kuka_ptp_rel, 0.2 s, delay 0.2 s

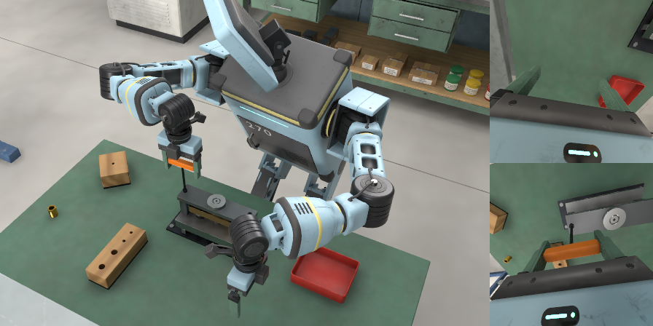R joints 130 30 -81 110 106 -101 -108, 426 -100 233, -1 -2 -100, -18 98 -1, 83. L joints 129 34 -95 70 -82 95 -46, 619 257 182, 0 -1 -100, -99 -14 0, 110. Torso joints 395. Base. Camera 1154 623 1212, -60 -42 -69, -57 82 0

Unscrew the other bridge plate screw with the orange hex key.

R: PTP_REL {A1 -0.82, A2 -0.14, A3 1.70, A4 -0.17, A5 -0.27, A6 -1.14, A7 -11.28}
R: GRIP(73.4)
L: PTP_REL {A1 0.01, A2 0.03, A3 0.00, A4 0.05, A5 0.00, A6 0.00, A7 0.02}
